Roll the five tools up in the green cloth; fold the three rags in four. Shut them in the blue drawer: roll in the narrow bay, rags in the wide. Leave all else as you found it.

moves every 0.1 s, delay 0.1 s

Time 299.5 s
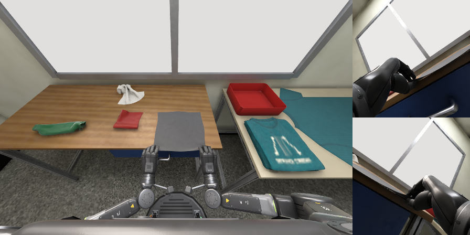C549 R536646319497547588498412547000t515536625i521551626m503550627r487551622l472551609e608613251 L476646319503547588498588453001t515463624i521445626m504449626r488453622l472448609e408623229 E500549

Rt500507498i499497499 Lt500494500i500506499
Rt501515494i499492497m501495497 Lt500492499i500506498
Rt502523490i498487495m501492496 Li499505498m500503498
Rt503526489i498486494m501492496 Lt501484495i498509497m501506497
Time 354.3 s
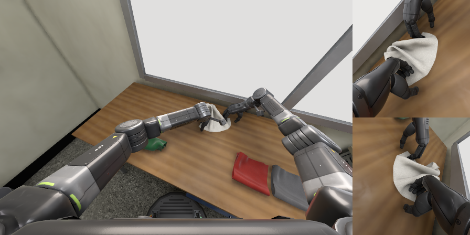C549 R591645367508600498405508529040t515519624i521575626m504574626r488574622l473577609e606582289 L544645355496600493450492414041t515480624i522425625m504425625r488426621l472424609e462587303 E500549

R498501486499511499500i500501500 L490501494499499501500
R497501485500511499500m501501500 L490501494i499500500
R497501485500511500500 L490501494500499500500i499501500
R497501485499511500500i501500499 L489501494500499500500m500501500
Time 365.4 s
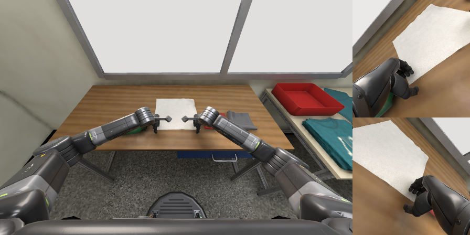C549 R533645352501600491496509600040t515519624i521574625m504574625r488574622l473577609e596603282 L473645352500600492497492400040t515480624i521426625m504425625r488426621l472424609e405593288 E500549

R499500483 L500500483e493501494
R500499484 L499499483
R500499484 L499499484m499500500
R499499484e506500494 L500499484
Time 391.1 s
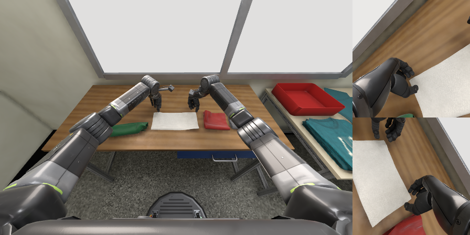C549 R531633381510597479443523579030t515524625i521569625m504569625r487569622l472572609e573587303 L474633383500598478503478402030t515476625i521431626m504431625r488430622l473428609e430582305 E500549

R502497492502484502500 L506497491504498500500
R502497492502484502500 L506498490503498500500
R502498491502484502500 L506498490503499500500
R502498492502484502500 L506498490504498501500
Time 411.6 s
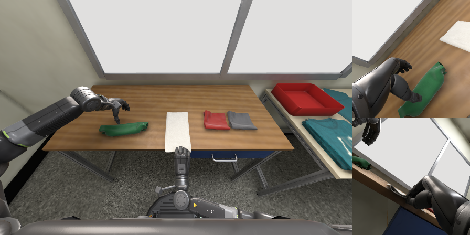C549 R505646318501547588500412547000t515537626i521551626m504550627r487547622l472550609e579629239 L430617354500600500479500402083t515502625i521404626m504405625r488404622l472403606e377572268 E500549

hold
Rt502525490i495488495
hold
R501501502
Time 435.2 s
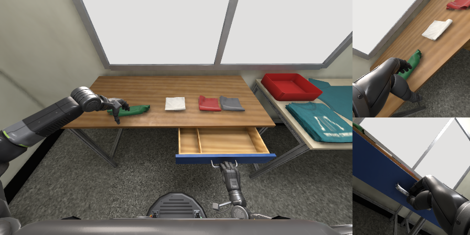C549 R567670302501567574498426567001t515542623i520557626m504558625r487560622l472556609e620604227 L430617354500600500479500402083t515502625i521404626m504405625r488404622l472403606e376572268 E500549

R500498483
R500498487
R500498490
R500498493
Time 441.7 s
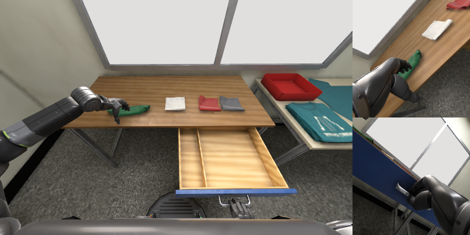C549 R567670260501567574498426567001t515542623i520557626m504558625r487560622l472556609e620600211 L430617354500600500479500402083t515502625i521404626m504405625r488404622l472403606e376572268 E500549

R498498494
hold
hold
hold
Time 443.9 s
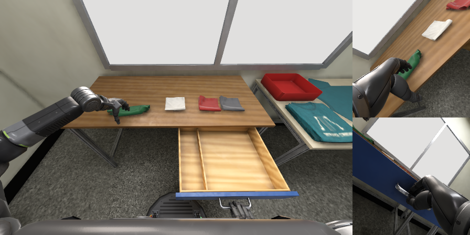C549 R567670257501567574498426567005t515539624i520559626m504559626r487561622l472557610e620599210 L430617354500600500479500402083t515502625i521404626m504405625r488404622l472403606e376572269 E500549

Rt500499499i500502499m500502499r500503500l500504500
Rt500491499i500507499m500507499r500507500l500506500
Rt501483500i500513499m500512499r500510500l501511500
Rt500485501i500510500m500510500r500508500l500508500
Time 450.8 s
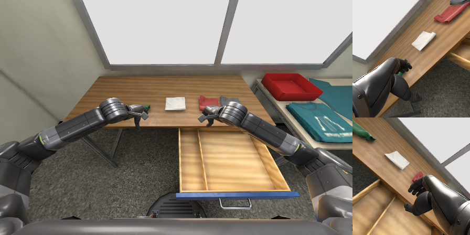C549 R542619345498599510483490598032t515523624i521571626m504570626r487571622l472573609e614591276 L457619346501600505480505402083t515502625i521404626m504405625r488404622l472403606e385581277 E500549

B512532506
B516542507
B519549509
B520554510
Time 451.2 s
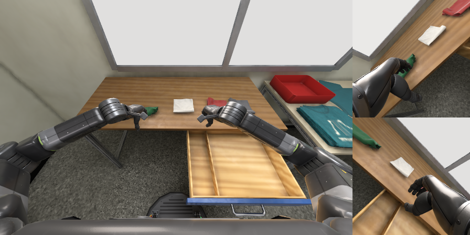C549 R542619345498599510483490598032t515523624i521571626m504570626r487571622l472573609e613591277 L456619346501600505480505402083t515502625i521404626m504405625r488404622l472403606e384581276 E500549

B521558511
B523560511
B523561511
B522559511
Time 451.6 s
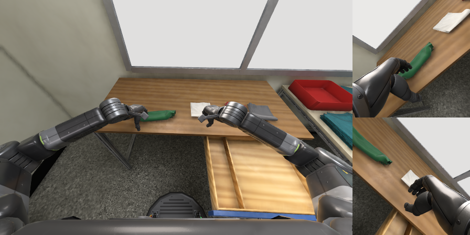C549 R542619345498599510483490598032t515523624i521571626m504570626r487571622l472573609e617591274 L457619346501600505480505402083t515502625i521404626m504405625r488404622l472403606e389581276 E500549

B520554510
B518547509
B514538507
L504498498 B511529505
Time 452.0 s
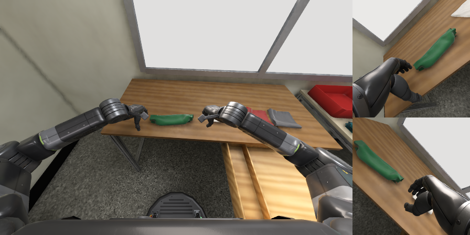C549 R543619345499599510483490598032t515523624i521571626m504570626r487571622l472573609e618591274 L458620345501600505480505402083t515502625i521404626m504405625r488404622l472403606e389581275 E500549

B507519503
R503499499 B503508501
hold
hold
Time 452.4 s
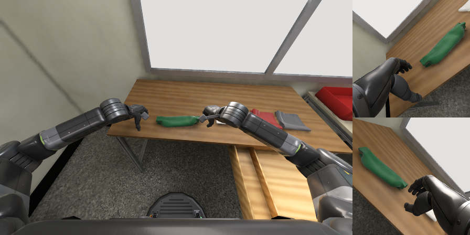C549 R543619345499599510483490598032t515523624i521571626m504570626r487571622l472573609e616591275 L458619345501600505480505402083t515502625i521404626m504405625r488404622l472403606e387581276 E500549

R500500501t500495501i500504500m500505500r500505500l500505500 L502500501i500499500 B500500500
R496501504t500489501i500510500m500511500r500510500l500510500 L501502504t500495501i500502500m500502500
R494502507499500500500t500485500i500515500m500515500r500515499l500515500 L503503507t500499500i500501500m500501500
R495503509498500500500t500483500i500517500m500517500r500515500l501513499 L507503509499500500500t500497500m500501500
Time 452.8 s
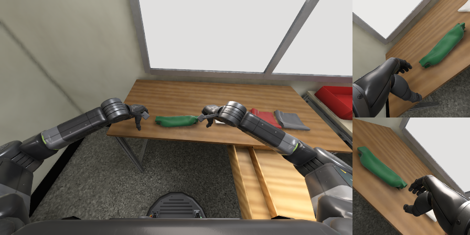C549 R542620346498599510483490598046t515516625i521578626m504578626r487578622l472581610e613591277 L458620347501600505480505402080t515500625i521405626m504405625r488404622l472403606e386582277 E500549

R496504511t500483499i500516499m500516499r500516500l501511497 L510503510t500491500i500503500m500502500
R496505513499500499500l500508497 L512503511t500502499i500500499m500499500
R495505514498500499500m500505500 L512504512
R495505514 L512505513499500500500i500498500
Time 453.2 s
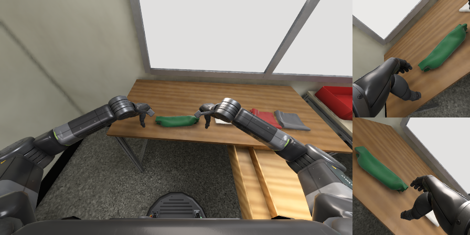C549 R540622351499600507483493598083t515498624i521596625m504596625r487596622l473595607e610592280 L462622351501600504480504402076t515497625i521406625m504406625r488404622l472403606e390584281 E500549

R494505513499500500500 L512505513
R494505513499500500500 L512504512t500501500
R494505513498500500500 L511504512500499500500
R494505513 L511505512
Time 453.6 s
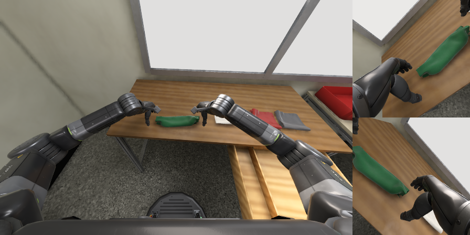C549 R537625358499600504483496598084t515497624i521596625m504597625r487597622l472597606e604593285 L468625358501600502481502402082t515502624i521405626m504405625r488404622l472403606e398586287 E500549

R495506513498500500500 L512506512499500500500
R495507513 L512506512
R496509512499500500500 L510507512500500501500
R496511510 L509509510
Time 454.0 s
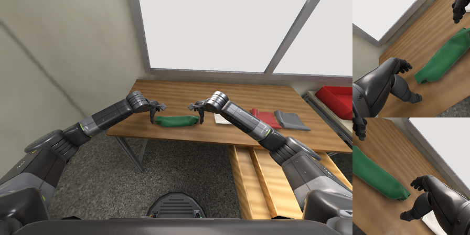C549 R535628363499600501483499599084t515497624i521596625m504597625r487597622l472597606e600593287 L472627363500600501480501402082t515502624i521405626m504405625r488404622l472403606e403587290 E500549

R497512507 L508512508500499500500
R497513505 L507514506
R498512504 L505513504
R498510503 L504511503
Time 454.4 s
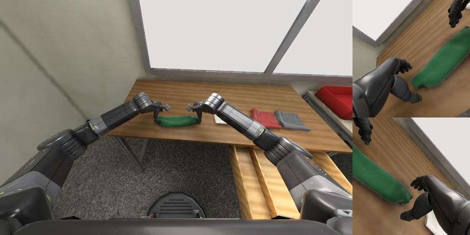C549 R534634367499600501483499599084t515497624i521596625m504596625r487597622l472597606e596595288 L476633367500600501481501402082t515502624i521405626m504405625r488404622l472403606e408589293 E500549

R498507502 L503508502
R499505501 L501506501
hold
hold
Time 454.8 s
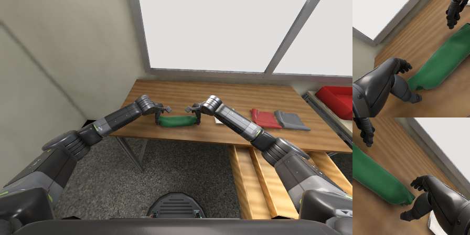C549 R533637368499600501483499599084t515497624i521596625m504596625r487597622l472597606e595596288 L476637367500600501481501402082t515502624i521405626m504405625r488404622l472403606e410591293 E500549

hold
hold
R500502499 L500502499
R499505499500501499500 L500505499500501500500
R498509499 L500509499
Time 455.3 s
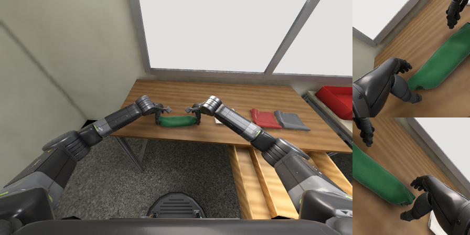C549 R533638368500600501483499599084t515497624i521596625m504596625r487597622l472597606e594597288 L476638368500600501481501402082t515502624i521405626m504405625r488404622l472403606e410592292 E500549

R498511500500502500500 L499512499500501500500e500501499
R498512500500502500500 L499513499
R497512500500502500500 L499512500501501500500
R498509499500502500500 L500510499
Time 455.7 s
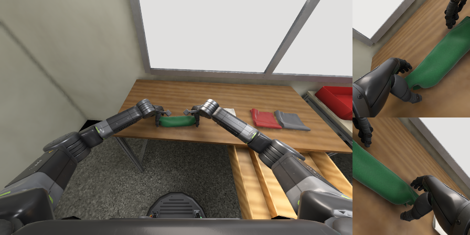C549 R532644368500600501486499599084t515497624i521596625m504596625r487597622l472597606e592599288 L476644368500600501480501402082t515502624i521405626m504405625r488404622l472403606e411593292 E500549

R499507499 L500507499
R499503499500501500500
hold
hold
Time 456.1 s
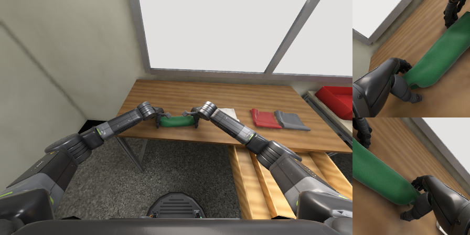C549 R532646368500600501488499599084t515497624i521596625m504596625r487597622l472597606e591600288 L476646368500600501479501402082t515502624i521405626m504405625r488404622l472403606e411594291 E500549

hold
Rt500504501i500495501m500498500r500498500l500498501 Lt500496500i500502500m500503500r500502500l500512503
Rt500507501i500493501m500495500r500496500l500496502 Lt500494500i500504500m500505500r500504500l500514503
Rt500506500i500494500 Lt500494500m500505500r500504500l500512502
Ri500497500m500495500r500496500l500496502 Lt500494500i500504500m500505500r500504500l500507501
Rt500503500i500497500m500495500r500496500l500496501 Lt500494500i500504500m500505500r500505500l500506500
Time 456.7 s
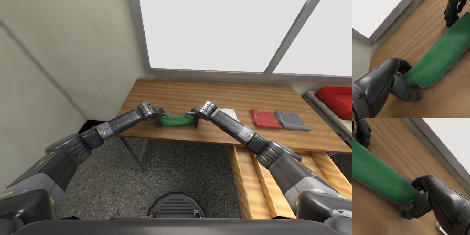C549 R532646368500600501488499599073t515503625i521590626m504592625r487593622l472594608e591600288 L476646368500600501479501402073t515497624i521408626m504409625r488407622l472417609e411594291 E500549

Rt500504500i500495500m500495500r500496500l501495501 Lt500495500i500504500m500505500l500506500
Rt500504500i500496500m500495500r500496500l500496500 Lt500495500i500504500m500505500r500505500l500505500
Rt500504500i500496500m500495500r500496500l500499499 Lt500495500i500504500m500505500r500505500l500506500
Rt500504500i500495500m500495500r500496500l499501499 Lt500495500i500504500m500505500r500505500l501505500
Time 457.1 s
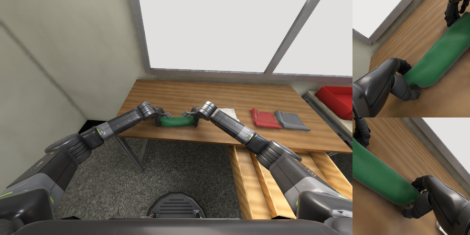C549 R532646368500600501488499599064t515507625i521585626m504587625r487588622l473585610e591600288 L476646368500600501479501402061t515490624i521413626m504415625r488412622l472424609e411594291 E500549

Rt500504500m500495500r500495500l499503498 Lt500496500i500504500m500505500r500505500l501505500
Rt500504500i500495500m500495500r500495500l499503498 Lt500496500i500504500m500505500r500505500l500505500
Rt500504500i500495500m500495500r500495500l499504498 Lt500496500i500505500m500505500r500505500l500505500
Rt500504500i500495500m500495500r500495500l499508498 Lt500496500i500505500m500505500r500505500l500505500
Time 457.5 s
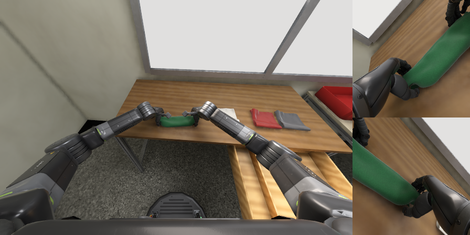C549 R532646368500600501488499599054t515511625i521580626m504580626r487583622l473582611e591600288 L476646368500600501479501402050t515485624i521418626m504421625r488419622l473430609e411594291 E500549

Rt500504500i500494500m500495500r500495500 Lt500496500i500505500m500505500r500505500l500505500
Rt500504500i500494500m500495500r500495500 Lt500496500i500505500m500505500r500505500l500505500
Rt500504500i500494500m500495500r500494500 Lt500496500i500506500m500505500r500505500l500505500
Rt500504500i500494500m500494500r500494500 Lt500496500i500506500m500505500r500505500l500505500
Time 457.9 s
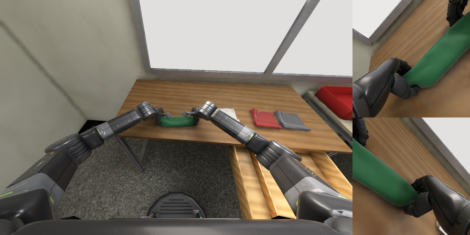C549 R532646368500600501488499599043t515516625i521573626m504574626r487577622l472590609e591600288 L476646368500600501479501402039t515480624i521424626m504428625r488425622l472437609e411594291 E500549

Rt500504500i500494500m500494500r500494500 Lt500496500i500506500m500505500r500505500l500505500
Rt500504500i500494500m500494500r500494500 Lt500496500i500506500m500505500r500505500l500505500
Rt500504500i500493500m500494500r500494500 Lt500496500i500506500m500505500r500505500l500505500
Rt500505500i500493500m500494500r500494500 Lt500496500i500506500m500505500r500505500l500505500
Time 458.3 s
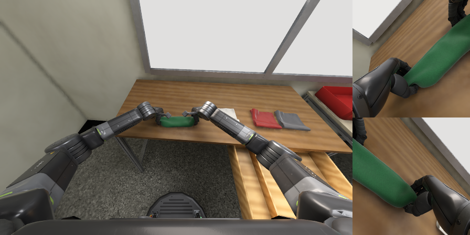C549 R532646368500600501488499599030t515521625i521566626m504566626r487568622l472590609e591600288 L476646368500600501479501402026t515475624i521433626m504435625r488432622l472444609e411594291 E500549

Rt500505500i500493500m500494500r500494500 Lt500495500i500506500m500505500r500505500l500505500
Rt500505500i500492500m500494500r500494500 Lt500495500i500506500m500505500r500505500l501505500
Rt500505500i500492499m500494500r500494500 Lt500495500i500506500m500505500r500505500
Rt500505500i500491499m500494500r500494500 Lt500495500i500507500m500505500r500506500
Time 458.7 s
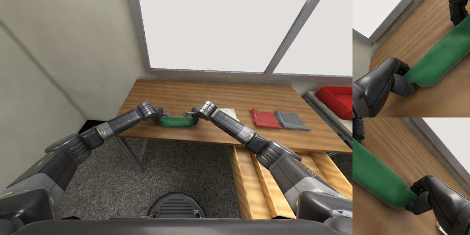C549 R532646368500600501488499599018t515525625i521559626m504559626r487562622l472590609e591600288 L476646368500600501479501402016t515471624i521439626m504440626r488438622l472450609e411594291 E500549

Rt500505500i500492499m500494500r500494499 Lt500495500i500507500m500506500r500506500
Rt500506500i500493499m500494500r500494499 Lt500494500i500507499m500506500r500506500
Rt500507499i499494498m500494499r500494500 Lt500494499i500508498m500506499r500506500
Rt500508499m500494499r500495500 Lt500492499i500507498m500507499r500506500
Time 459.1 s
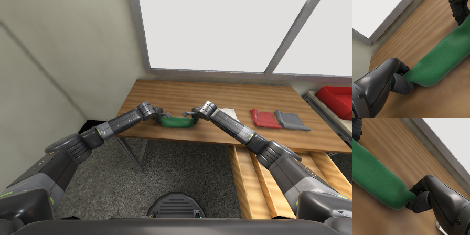C549 R532646368500600501488499599007t515529625i522552626m504552626r487554621l472590609e591600288 L476646368500600501479501402006t515467625i521446626m504446626r488445622l473451609e411594291 E500549

Rt500504499i499498499m500498499r500495500 Lt500495499i500503499m500502499r500506500
Rt500509498i500496499m500498499 Lt500490497i499505498m500503498
Rt501513497i499493498m501497498 Lt501485496i499507498m500504498
Rt501514496i499492497m501496498r500499500 Lt501484495i499508497m500505498
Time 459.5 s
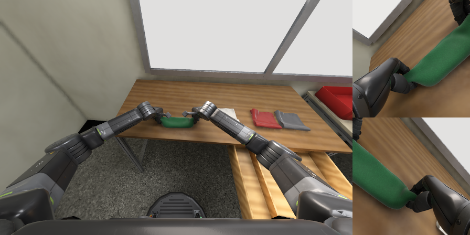C549 R532646368500600501488499599003t515532625i521551626m504550626r487548622l472590609e591600288 L476646368500600501479501402003t515466625i521448626m504448626r488452622l473451609e411594291 E500549

Rt501514496
Rm500495498
Ri500494498
hold
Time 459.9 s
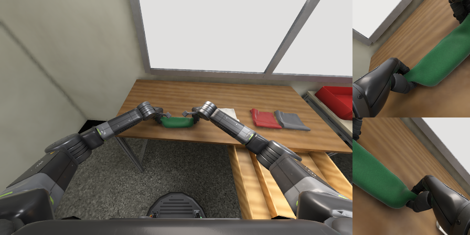C549 R532646368500600501488499599002t515532625i521548625m504550626r487547622l472590609e591600288 L476646368500600501479501402002t515465625i521448626m504448626r488453622l473451609e411594291 E500549

Ri500493498
Ri499493497
hold
hold
hold
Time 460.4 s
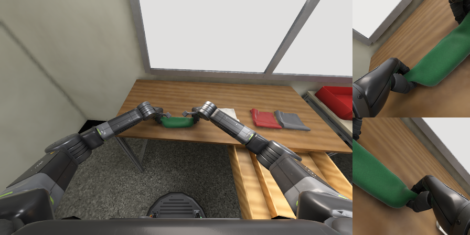C549 R532646368500600501488499599002t515532625i522549625m504550626r487547622l472590609e591600288 L476646368500600501479501402002t515465625i521448626m504448626r488453622l473451609e411594291 E500549

Rt501514496
hold
hold
hold
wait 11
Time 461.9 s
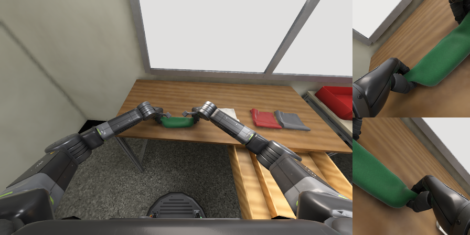C549 R532646368500600501488499599002t515532625i521549625m504550626r487547622l472590609e591600288 L476646368500600501479501402002t515465625i521448626m504448626r488453622l473451609e411594291 E500549

hold
hold
hold
hold
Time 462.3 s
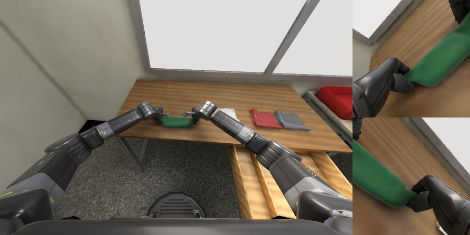C549 R532646368500600501488499599002t515532625i521549625m504550626r487547622l472590609e591600288 L476646368500600501479501402002t515465625i521448626m504448626r488453622l473451609e411594291 E500549

hold
hold
hold
hold
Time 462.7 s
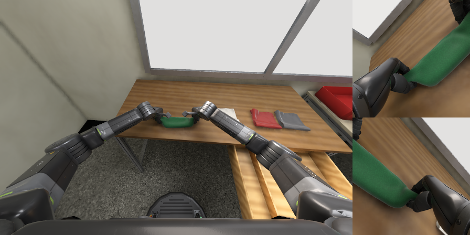C549 R532646368500600501488499599002t515532625i521549625m504550626r487547622l472590609e591600288 L476646368500600501479501402002t515465625i521448626m504448626r488453622l473451609e411594291 E500549

hold
Rt501517495i499491496m501494497 Lt501483494i499510496m501506497
Rt502524492i498487495m501492496l500499500 Lt502475491i499514495m501508496
Rt502526490i498486494 Lt502473490i499515494
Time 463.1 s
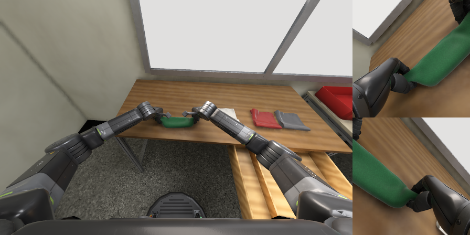C549 R532646368500600501488499599002t515533625i522549625m504550626r487547622l472590609e591600288 L476646368500600501479501402002t515465625i521448626m504448626r488453622l473451609e411594291 E500549

Rm500491495
Rl500498500 Lt502472489i497515494m501509496
Lm501510496r500501499
Ri501485494
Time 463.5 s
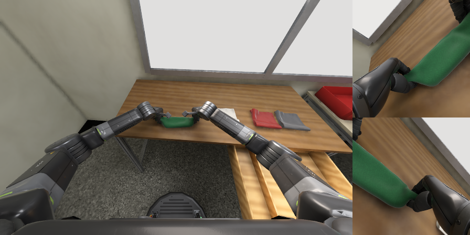C549 R532646368500600501488499599001t515533625i519550625m502550626r487547622l472588609e591600288 L476646368500600501479501402001t516465625i524449626m504448626r488452622l473451609e411594291 E500549

Rl500498500
hold
hold
Rl500499500
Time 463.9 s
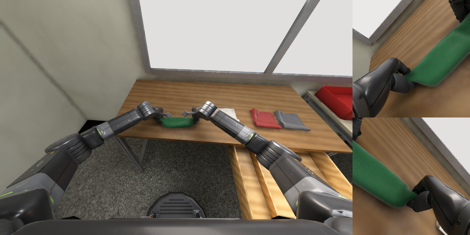C549 R532646368500600501488499599001t514533625i517549625m502549626r487547622l472585609e591600288 L476646368500600501479501402001t516465625i524450626m505448627r487452622l473451609e411594291 E500549

R501498499l500499500 L500499499
R501497499l500499500 L500497499
R501494499l500499500e503496503 L500495499
R500492499l500499500e503495503 L499492498
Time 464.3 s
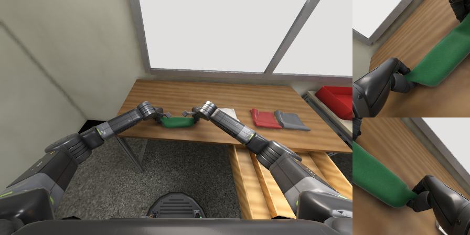C549 R532646368500600500488500599001t514533625i517549625m502549626r487547622l472584609e591600288 L476645368500600501479501402001t516465625i524450626m505448627r487452622l473451609e411594291 E500549

R500489498l500499500 L499489498
R500486498l500499500 L500486498
R500485498 L500486498
R500485497l500499500 L500485498
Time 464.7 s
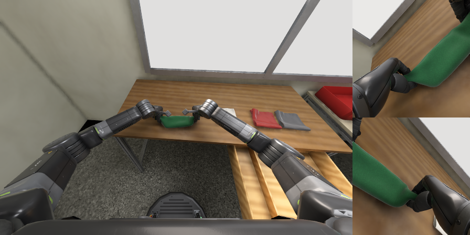C549 R532642368500600501488499599001t514533625i517549625m502549626r487547622l472583609e593598288 L476642367500600501479501402001t516465625i524450626m505448627r487452622l473451609e410592291 E500549

R501486497 L499485497
R500486498l500499500 L500485497
R500486498i502485494l500499500 L500486498
R500485498 L500486498
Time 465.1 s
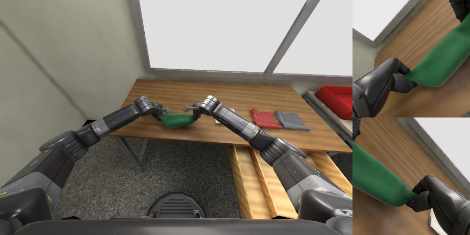C549 R532636367500600501488499599001t514533625i517550625m502549626r487547622l472582609e594596289 L476636366500600501479501402001t516465625i524450626m505448627r487452622l473451609e409590292 E500549

R500485498t503526490l501499500 L500486497
R500485497m503491496l501499500 L500485497
R500486497 L500485498
R500486497l500499500 L500485498
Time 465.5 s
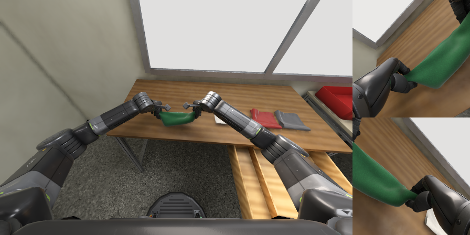C549 R532630367500600501488499599001t515532625i524547625m503550626r487547622l473581609e594595290 L476630366500600501479501402001t516465625i524450626m505448627r487452622l473451609e408589293 E500549

R500486498i495488495 L500486498
R500488498l500499500 L500489498e498492503
R500491498l500499500 L500491498
R500493499i498487494 L500492498
